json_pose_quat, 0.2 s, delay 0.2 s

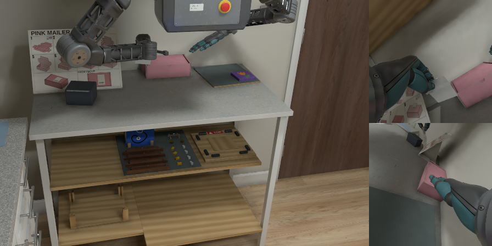R 528 -238 1000, 1 5 -100, 19 98 5, 30, tips 56 104 74, 27 144 97, 4 154 102, -17 145 97. L 386 146 1100, 70 -1 -71, -71 1 -70, 0, tips 15 -41 123, 21 -52 125, 4 -52 124, -13 -49 121. Base. Camera -1502 486 1732, 85 -25 -47, -26 -96 4
{"right": {"position": [0.528, -0.238, 1.000], "rotation": [0.001, 0.097, 0.995, 0.024], "gripper": 0.030, "thumb": [0.056, 0.104, 0.074], "index": [0.027, 0.144, 0.097], "middle": [0.004, 0.154, 0.102], "ring": [-0.017, 0.145, 0.097]}, "left": {"position": [0.386, 0.146, 1.100], "rotation": [0.266, -0.649, 0.660, -0.268], "gripper": 0.000, "thumb": [0.015, -0.041, 0.123], "index": [0.021, -0.052, 0.125], "middle": [0.004, -0.052, 0.124], "ring": [-0.013, -0.049, 0.121]}, "base": [0.000, 0.000, 0.000]}

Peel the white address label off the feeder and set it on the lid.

{"left": {"position": [0.444, 0.062, 1.097], "rotation": [0.291, -0.645, 0.645, -0.289], "thumb": [0.015, -0.046, 0.121], "index": [0.020, -0.047, 0.123], "middle": [0.004, -0.049, 0.123], "ring": [-0.012, -0.049, 0.120]}}
